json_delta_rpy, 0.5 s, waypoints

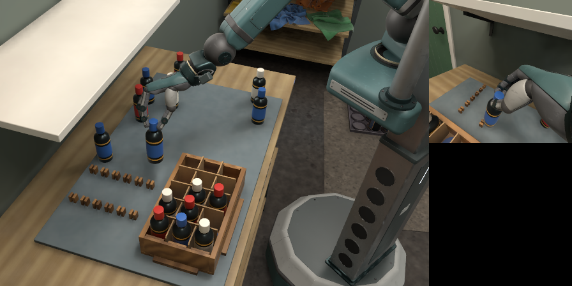R 272 671 1019, -23 45 -86, 76 63 12, 16, tips 15 31 124, 21 61 126, 4 63 125. Base. Camera -409 1058 1690, 55 -47 -69, -62 -78 4

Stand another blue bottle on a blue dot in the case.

{"arm": {"position": {"x": -109.3, "y": 17.1, "z": 29.6}, "rotation": {"roll": 0.0, "pitch": 0.3, "yaw": 8.8}, "grip": 0.01, "thumb": {"thumb_x": 0.7, "thumb_y": 9.6, "thumb_z": -2.2}, "index": {"index_x": -0.6, "index_y": -6.9, "index_z": -2.0}, "middle": {"middle_x": 0.2, "middle_y": -2.4, "middle_z": -0.5}}, "base": {"forward": -0.1, "left": 0.0, "turn_left": 0.0}}
